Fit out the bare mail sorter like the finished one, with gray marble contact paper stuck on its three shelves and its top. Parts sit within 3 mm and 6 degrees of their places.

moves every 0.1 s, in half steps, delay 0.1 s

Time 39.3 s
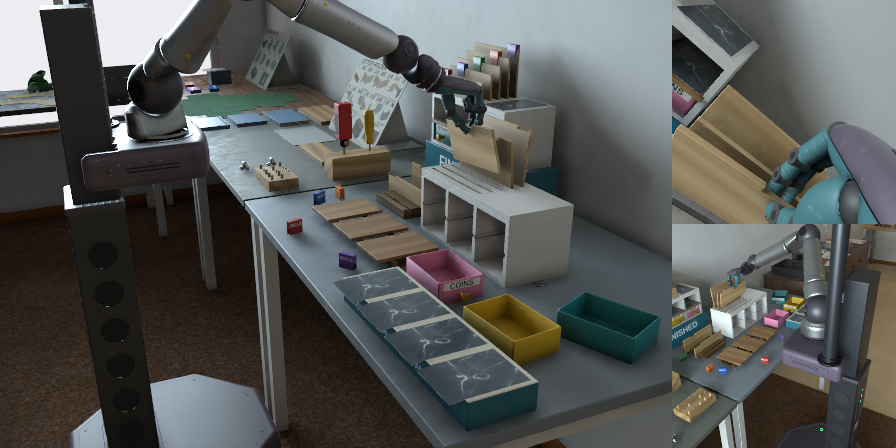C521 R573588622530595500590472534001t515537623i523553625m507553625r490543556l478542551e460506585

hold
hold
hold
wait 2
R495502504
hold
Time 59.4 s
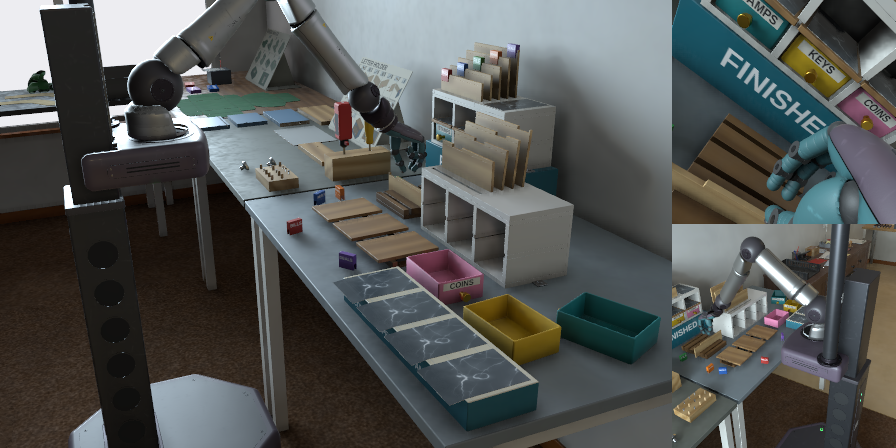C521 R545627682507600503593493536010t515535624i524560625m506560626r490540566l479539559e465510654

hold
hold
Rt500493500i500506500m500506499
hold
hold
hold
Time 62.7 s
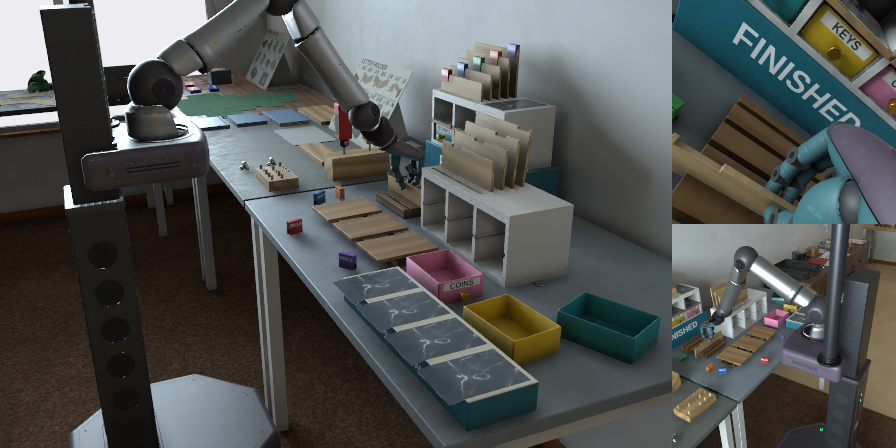C521 R545639682507600503593493536005t515534624i524554625m506554625r490540566l479539559e468519660

R499498498t502519493i498490497m500494496l500500497
R499482498t502517494l501500497
R499458498i497490496m499493496r500500497l501500498
R497430499m499493497l501501498
R493408499499500498500i497490496r500500497l500500498
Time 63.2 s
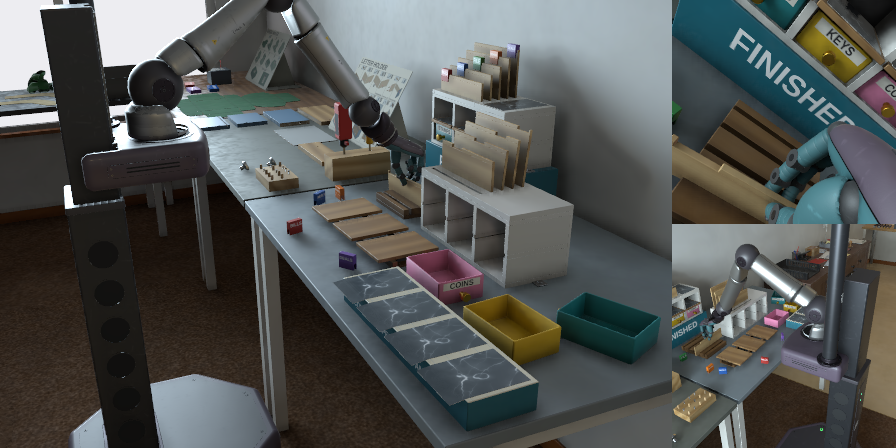C521 R545635682507600503593493536001t515537624i524553626m506554624r491540562l479539556e467517659

R484392502498500494500
R471384503497500493500r499500497l500500498
R463384489494502492500
R462390470494502492500
R475406439492502492500r500501498l500501498
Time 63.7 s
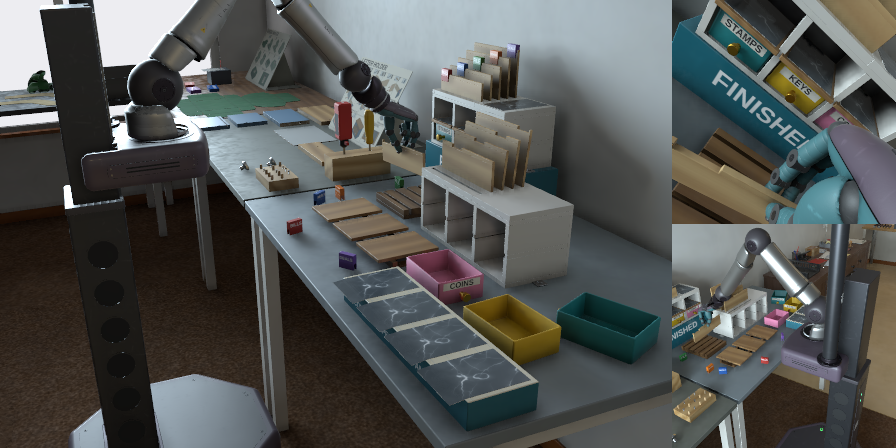C521 R541612682511599500593490535001t515537624i524552626m506554625r490540559l479540553e456501653

R491424411494502492500
R510446390494502492500
R524462382497500493500
R534476380499500492500r500502499l500501500
R541482379
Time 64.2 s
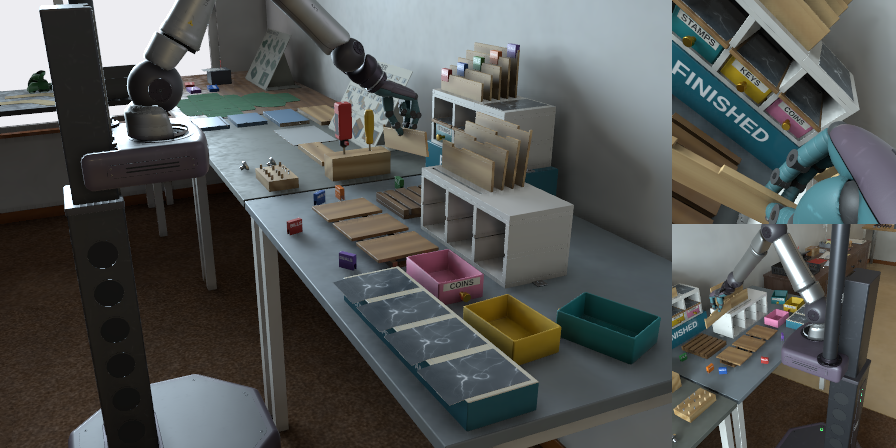C521 R542598662517598496592485535001t515537624i524552625m506554625r490541557l479541551e448490640

R545488379501500493500
R550490380501502493500
R552492381502502490500
R554496385502500490500
R555498386502500490500
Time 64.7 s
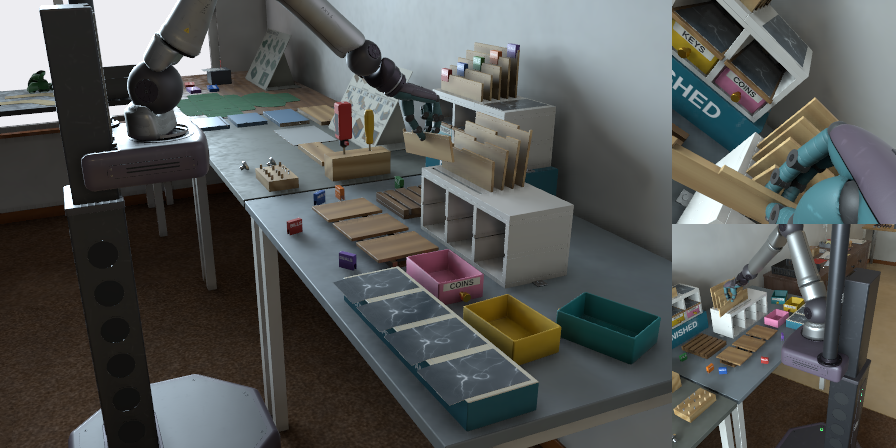C521 R552595637522597497592480535001t515537624i524552625m506554625r490542556l478542551e453491615

R552504392504500490500
R544510408504502490500
R534516430504502490500e509530442
R519514462e507514480
R508510484500500496500e500504496
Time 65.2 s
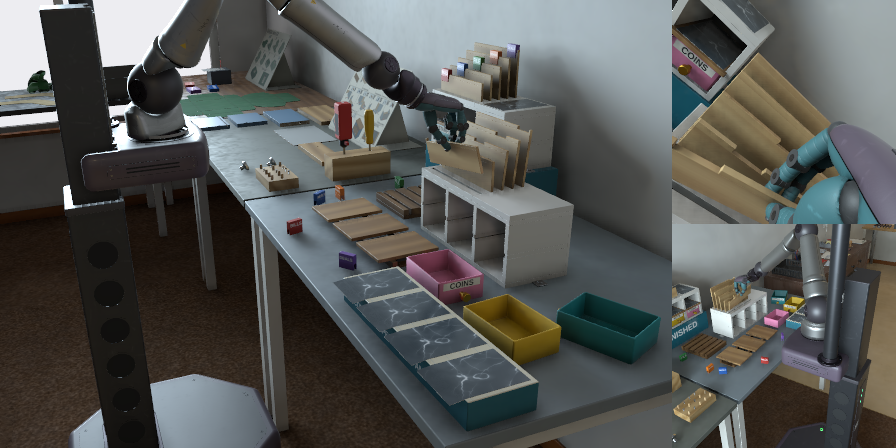C521 R563596618529596499590473534001t515537624i524552625m506554625r490542556l478542551e457499592

R499506498e497498497
Re494498496
hold
hold
hold
hold
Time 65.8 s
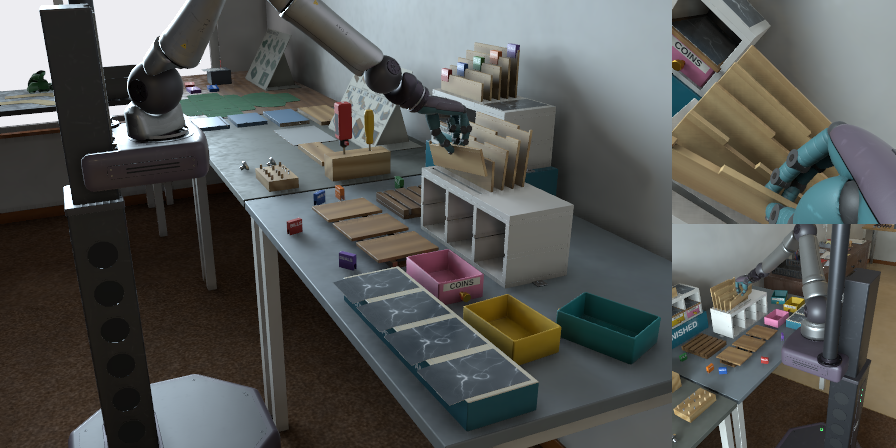C521 R564597616530595499590472534001t515537624i524552625m506554625r490542556l478542551e458500592

R496502506
R494504507
hold
R495504504
Ri497489496r499501500
hold
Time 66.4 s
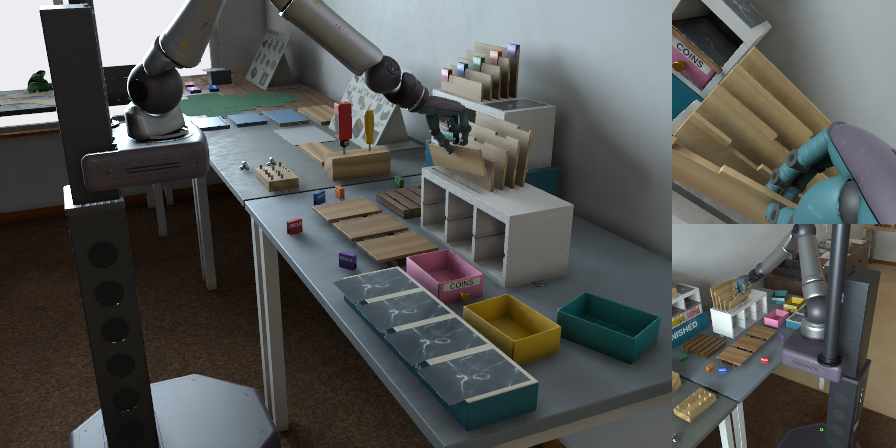C521 R563597617530595499590472534001t515537624i524552626m506554625r490542556l478542551e458500593

hold
R498508501505502502500
R499512498510506502500
R498518496
R497520499
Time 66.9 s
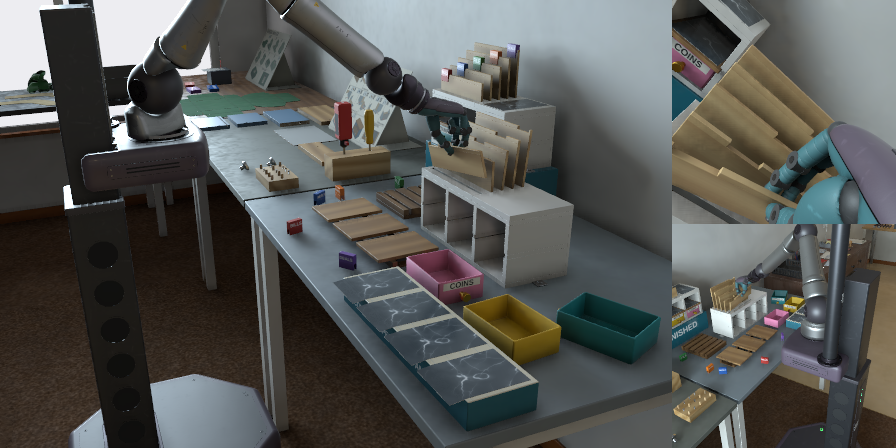C521 R564598617529596502591472531001t515537624i524552626m506554625r489543556l478542551e458501591

R494522502503500501500
R492520501501498502500
R490520502499496507500
R494514502496498510500
R500506506493500514500
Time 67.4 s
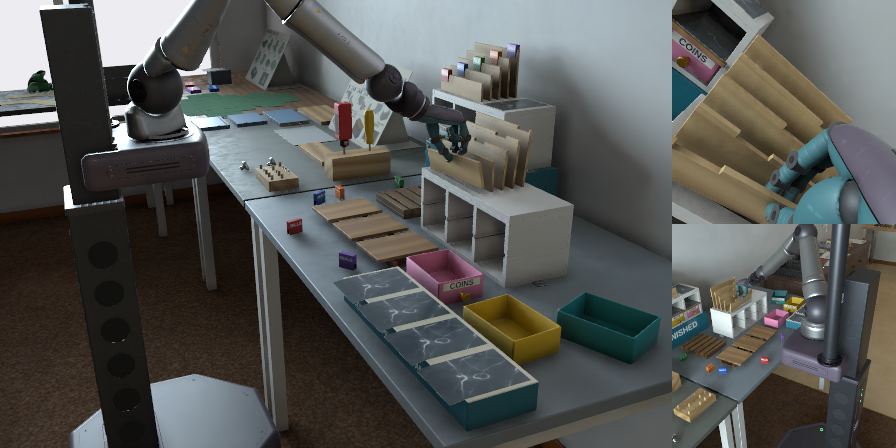C521 R563602617526596503591474532001t515537624i524552626m506554625r489543556l478542551e460503589

R506502510492502516500
R503504518495504515500
R498508520501504513500
R497512514506502508500
R499514503510500504500
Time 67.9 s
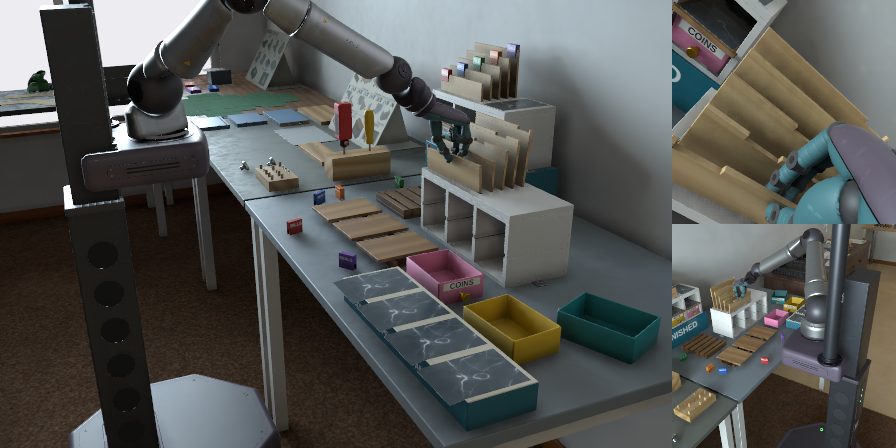C521 R563603619516599500594485531001t515537624i524551626m506554625r489543556l478542551e460511578

R498518494513500495500
R497520493515500485500
R495524493514498477500
R492524492515498474500t503514495i497489495
R492522492515498472500
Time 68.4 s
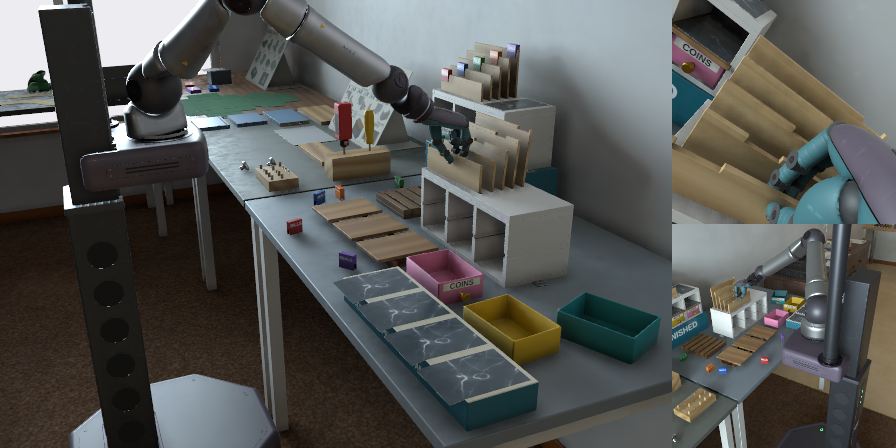C521 R564604619524597509592474529001t515538624i524552626m506555625r489543556l478542551e460512577

R496516491516500472500
R500518489515500474500
R502518490512500478500t502513496i495487495
R503518492
hold
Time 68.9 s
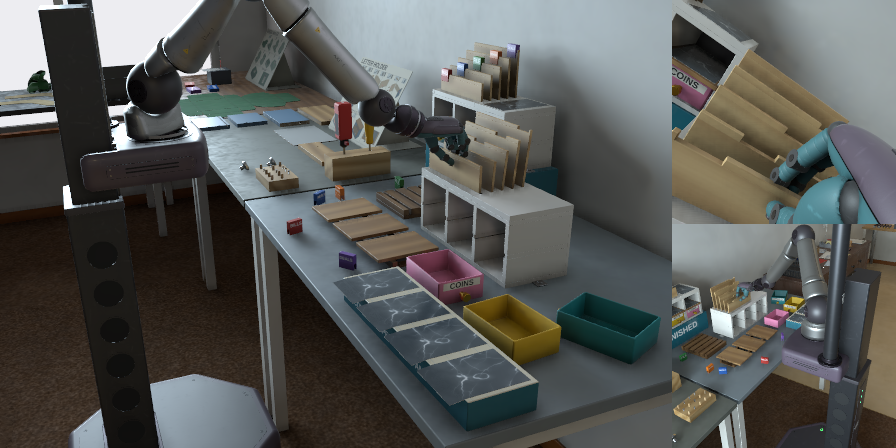C521 R564605618540590519586456526001t515538624i524553626m506554625r489543556l478542551e463507590

hold
hold
hold
R501492497
R501476497498500501500
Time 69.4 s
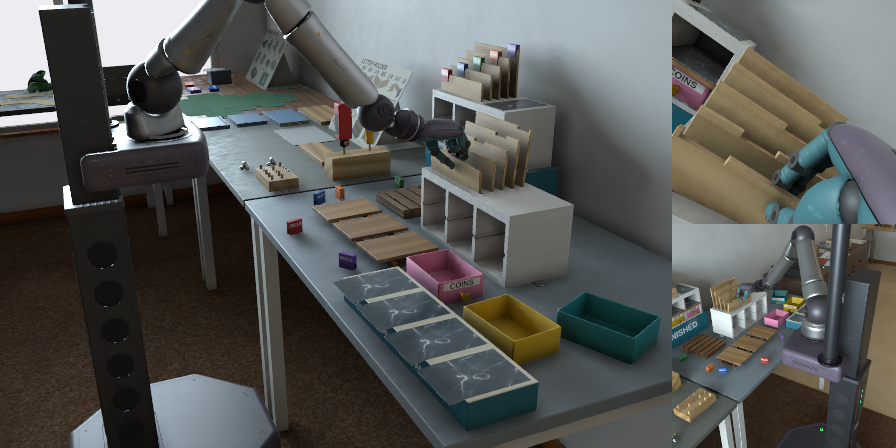C521 R564605618542589520585454526001t515537624i522553626m506554625r489543556l478542551e464508590

R502468499490502506500
R500466500483502511500
R498472501478504516500
R497480499477504518500t502517495i499489495m500496498
R497488499481504517500
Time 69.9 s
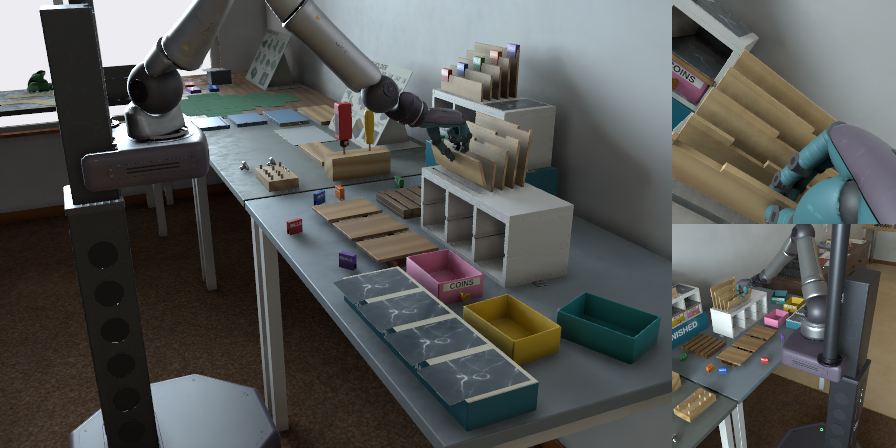C521 R565600617535593511589463529001t514536624i522551626m506552625r489543556l478542551e461503592

R499492498484502513500
R497496499
hold
Rt503517494i497491496m499494497
hold
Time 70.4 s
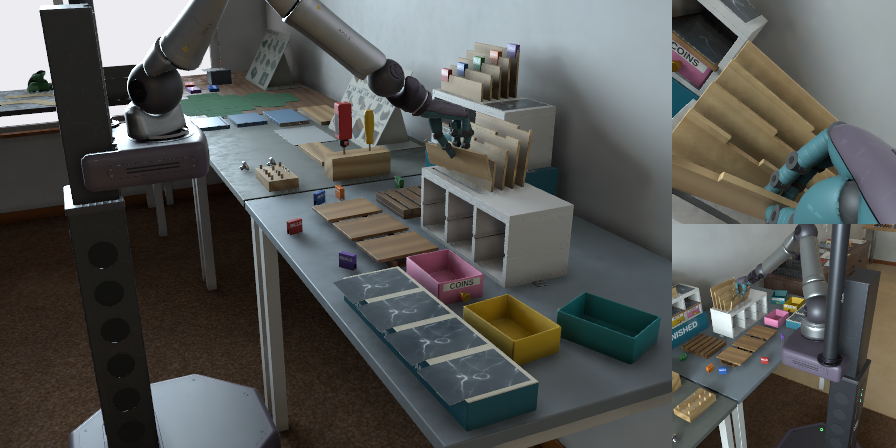C521 R565598617528596502591473530001t514536625i524550625m506554625r489543556l478542551e459502590

hold
R495512504496506502500
R495508504496512500500
R497506508493518499500
R498498505493520499500
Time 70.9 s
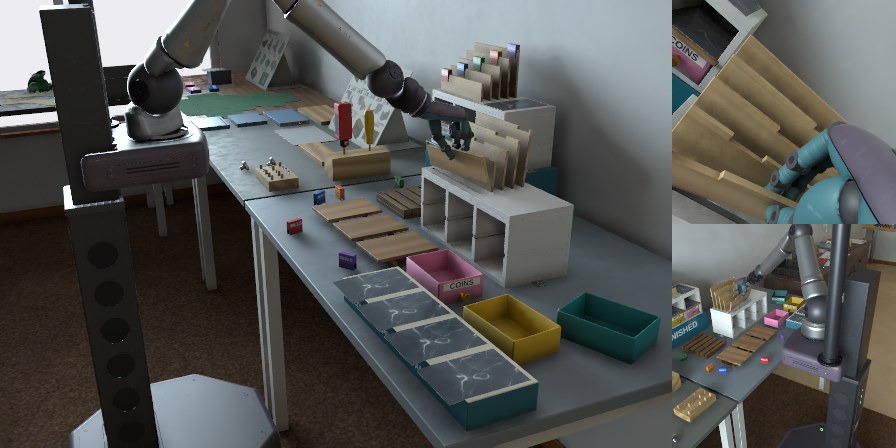C521 R564600617527596500593474527001t514536625i524550625m505554625r489543556l478542551e460500596

R497500503493518499500
R498498501493516499500
hold
R499498503497506499500
R498500501
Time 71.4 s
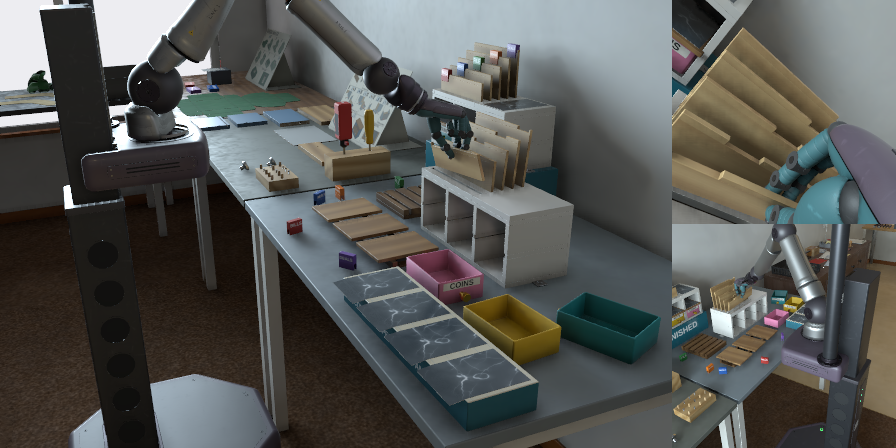C521 R564599617528596492595474518001t514536625i524550625m505554625r489543556l478542551e461497618

hold
hold
Rt504517494m500494497
hold
R499502498
R499500498
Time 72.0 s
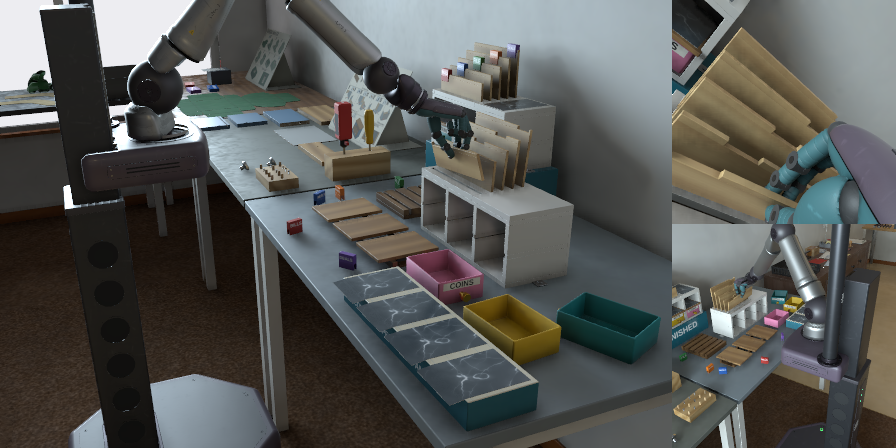C521 R565599617528596492595474517001t514536625i524550625m506554625r489543556l478542551e461497619

hold
hold
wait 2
R498500501501496497500
R501500502501494493500
R501498502503492492500
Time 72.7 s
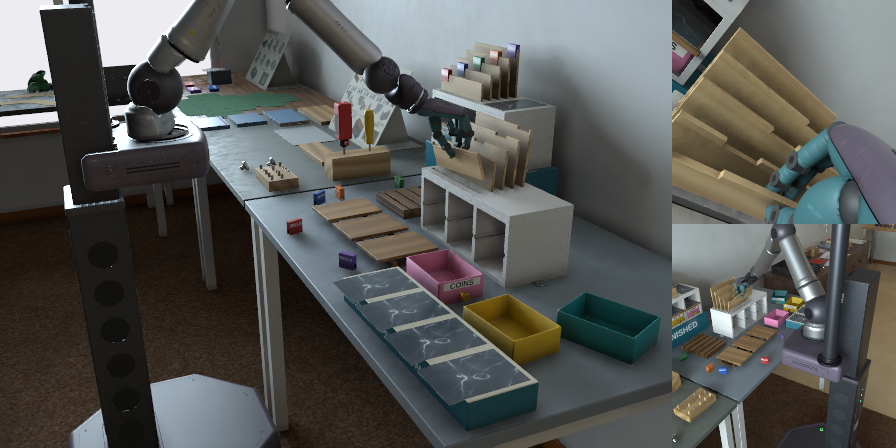C521 R565599617528596492595474518001t514536625i524550625m506554625r489543556l478542551e461497618

R501500502503492492500
R501500502502494495500e497496493
hold
hold
R496502502
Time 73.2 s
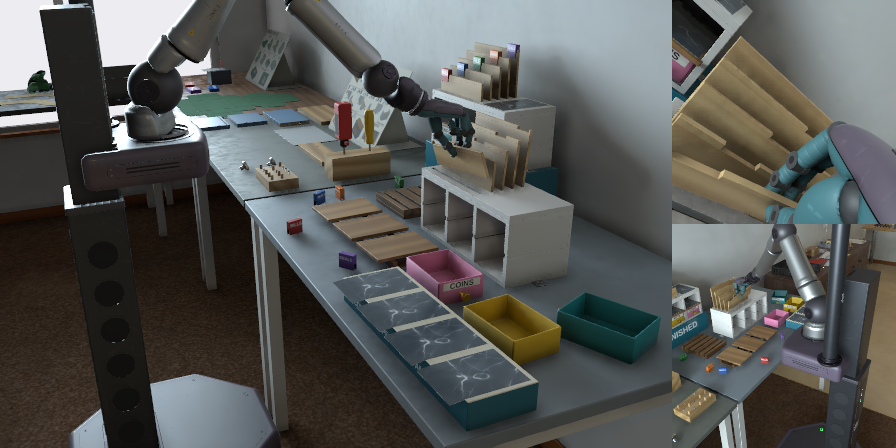C521 R566598617533594495593469522001t514536625i524550625m506554625r489543556l478542551e462497617

hold
hold
R494504500500502504500
R490506498497504508500
R490512498497506508500
R492516497
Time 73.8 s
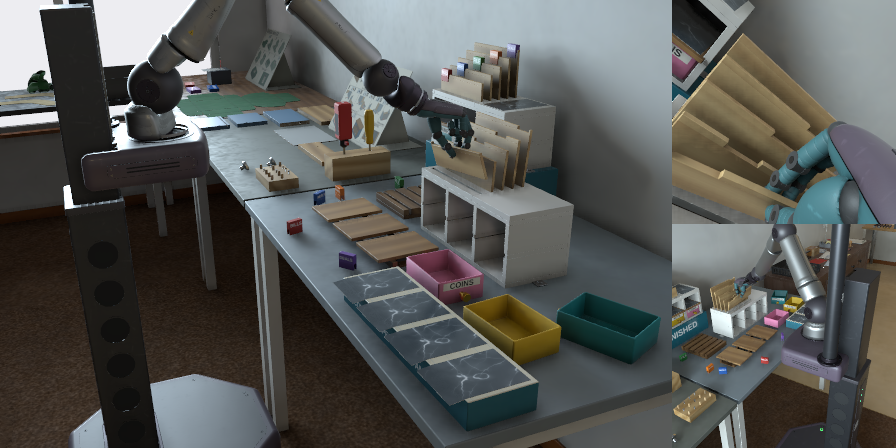C521 R565599617530595494594472521001t514536625i524550625m506554625r489543556l478542551e462497617

R493520499499502503500
R493518499499498503500
R493514499498496505500
R493512499497496508500
R499510507495498513500
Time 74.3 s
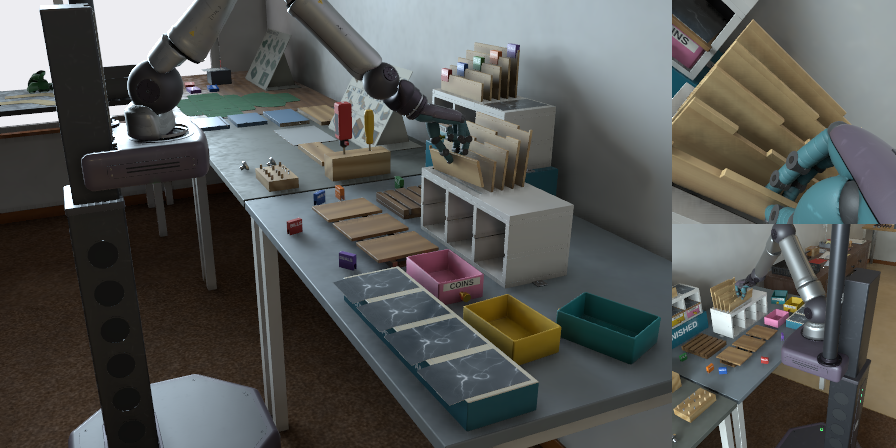C521 R564602617527596492594475521001t515536625i524550625m506554625r489543556l478542551e463498617

R505508511492502518500
R504506516494504518500
R502504516497504514500
R496510512502502510500
R497514508508502508500t505517494m500495498
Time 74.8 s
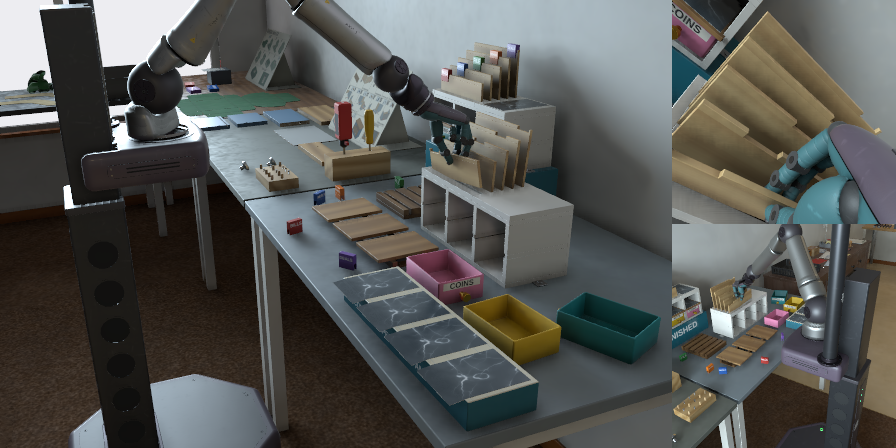C521 R564603619516598489597487521001t515536625i524550625m506554625r489543556l478542551e463500608

R498516501511500500500
R497516499514500492500
R495516498516498482500
R494514500517498478500
R494512500515498474500e504492578
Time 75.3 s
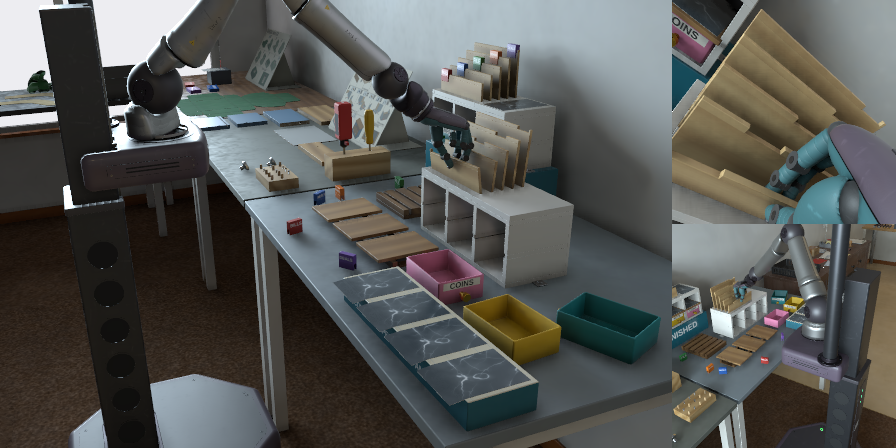C521 R564606618520598497596481519001t515536625i524550625m506554625r489543556l478542551e464502604

R494508500514498472500
R494506500516500470500
R496506500516500470500
R499508498513500473500
R502508499510498478500i496489495m499493496
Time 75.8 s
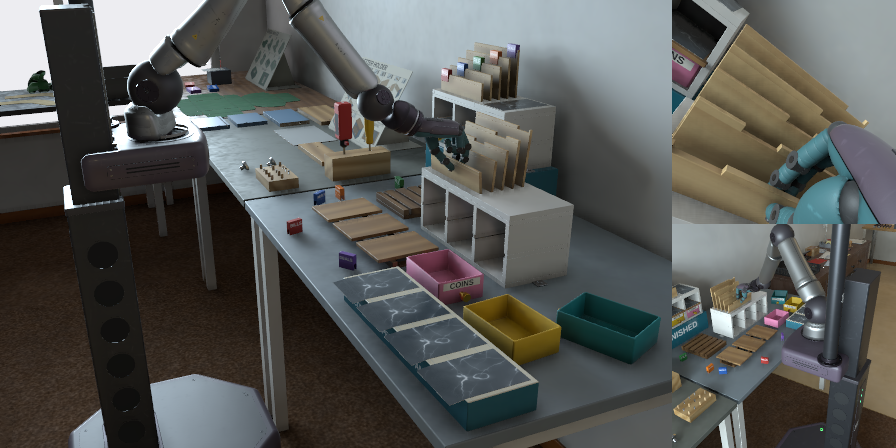C521 R565607618539592508590461517001t514537624i524551625m506555626r489543556l478542551e467502616

hold
hold
hold
R500506500501500497500
hold
hold
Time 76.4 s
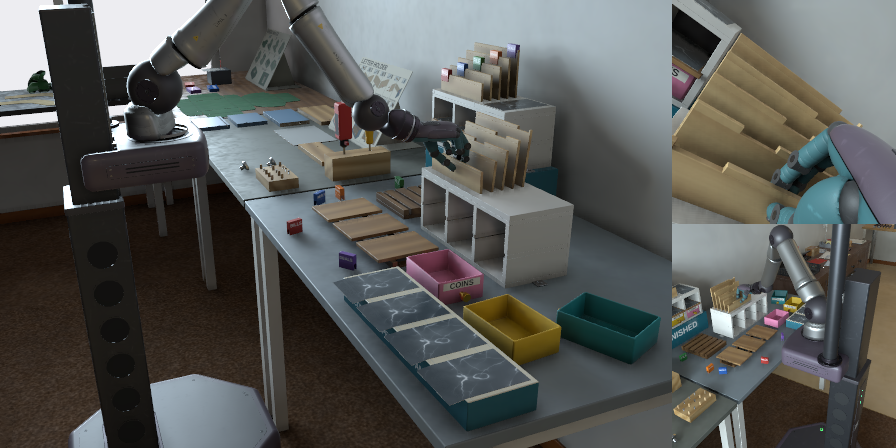C521 R565607618545589511587454516002t514537624i523552626m506556626r489543556l478542551e469505616

hold
Rt503507498i499493497m500495498
Rt500499500i500499500m500499500
Rt500498500i500502500m500502500
Rt500496500i499504500m500504500
Ri500504500
R499500498i500503500m500503500
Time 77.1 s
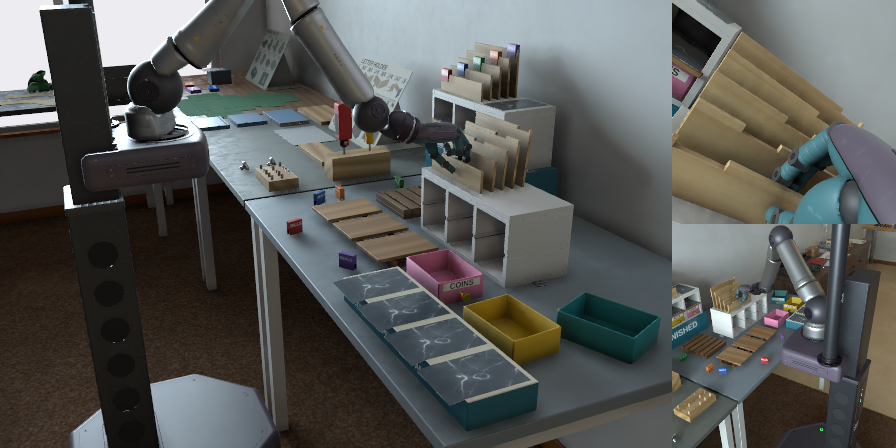C521 R565608618545588511587453516008t513534624i523555626m506559626r489543556l478542551e469505616

Rt501500500i500501500
Rt500501500
R495490498
R490470498t500501500m500502500
R480456489501500502500
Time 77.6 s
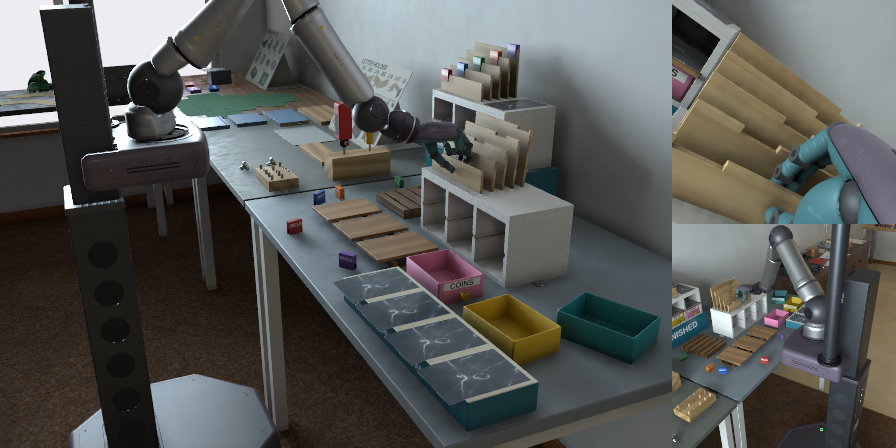C521 R565607618546588511587453516010t514534624i523557626m506560626r489543556l478542551e469505616

R468450474502498504500i500503500r500500503l500499503
R451468451505496511500t501500500m500499499r500498506
R437494427505494517500i501502499r500499504l501497504
R427518407507492521500r501497504l501499504
R421530398508492518500i501500500r500499505l501499504
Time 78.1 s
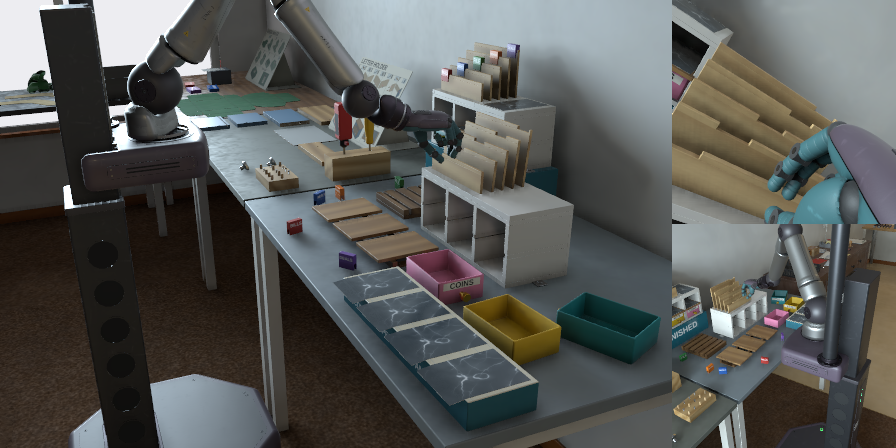C521 R556600609540591514589458517011t515534624i523560625m506560625r490541561l478539555e461498610

R420534395508492514500r500498503l500500504
R417534394506492510500r500500502l500500502
R417534394507492506500r500500501l500500501
R415532394507492501500
R416532396506492498500
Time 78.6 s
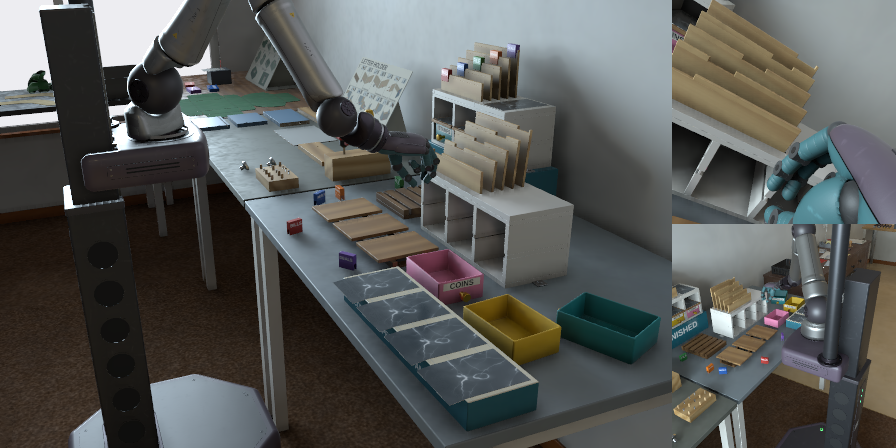C521 R539607587531593521592465520011t515534624i524560626m506560625r490540565l478539559e457498595

R415532394506494493500
R413532395504494488500
R413532395504494483500
R412532398504494479500
R410534399503496477500
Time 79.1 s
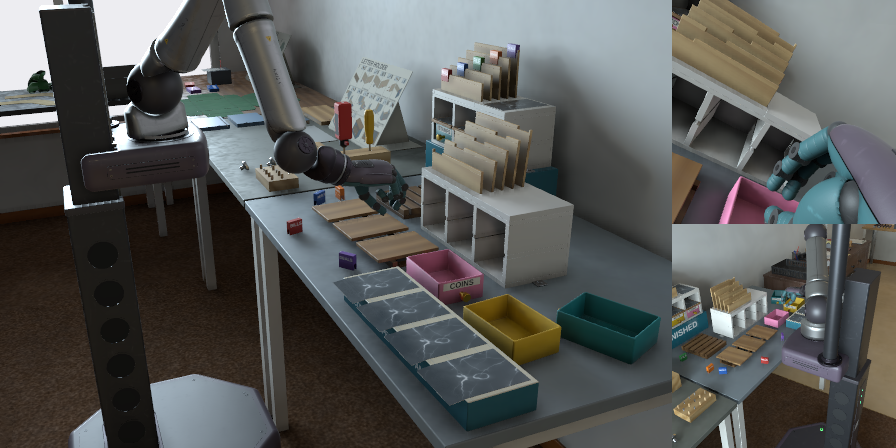C521 R522613565536590525588458523011t515534624i524560626m506560625r490540565l478539559e455504580

R408536399504496472500
R407538400502496469500
R407540402501498465500
R410544408499498461500
R421544420499498461500
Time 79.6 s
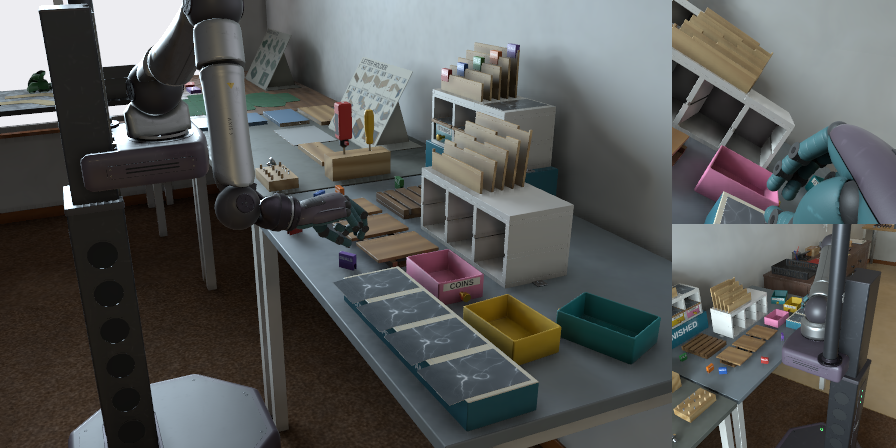C521 R504620544554579528576440525011t515534624i524560626m506560625r490540565l478539559e448518560

R437544437501498465500
R460534460500498474500
R479522481
hold
hold
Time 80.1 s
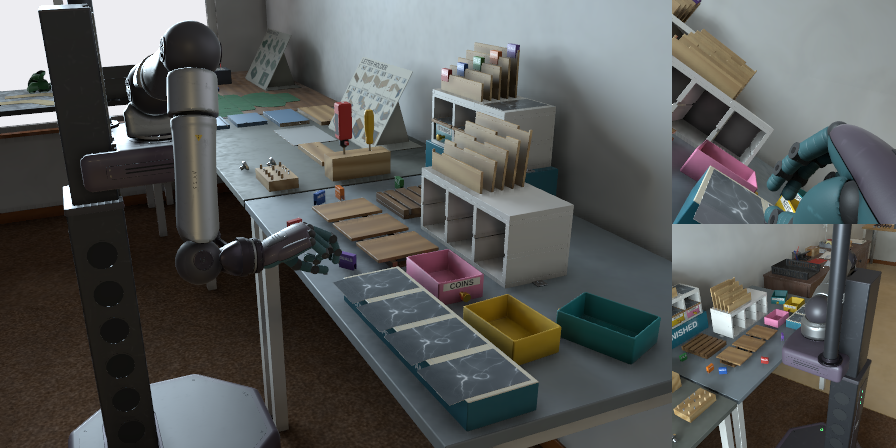C521 R494626533568567529562426526011t515534624i524560626m506560625r490540565l478539559e440535546

hold
hold
hold
R503500501
hold
